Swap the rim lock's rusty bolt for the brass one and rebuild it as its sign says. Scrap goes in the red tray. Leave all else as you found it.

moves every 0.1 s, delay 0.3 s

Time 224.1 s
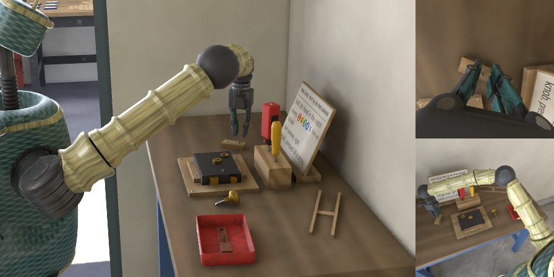C521 R532698780500600500598500479021e509611666

R497502501500481500500e506508497
R498503500500481500500
R498502499500482500500
R498501500501482500500
R498501500500482500500
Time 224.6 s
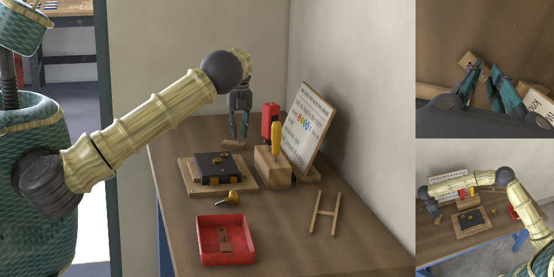C521 R531699780500600500599500515021e512614665

R499502500500482500500e505508498
R498502500500482500500
R498502500500482500500
R497503500500482500500
R497504500500484500500
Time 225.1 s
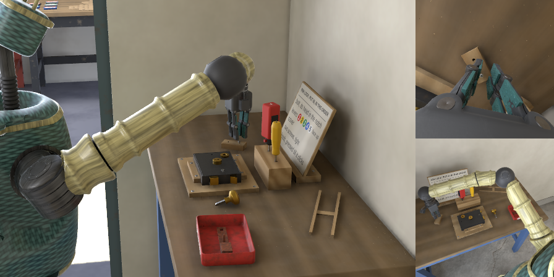C521 R530700780500600500588500548021e514617664

R499506500500490500500e504507498
R500507500e504507499
R500506500
hold
hold
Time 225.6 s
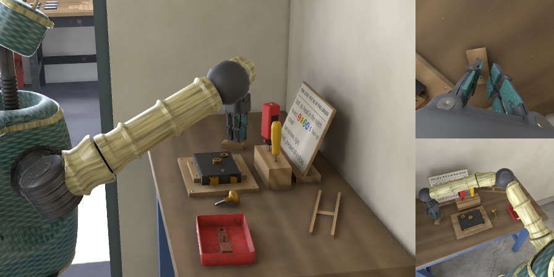C521 R530702780500600500572500569021e516621663

R500499500500500500479
hold
hold
hold
hold
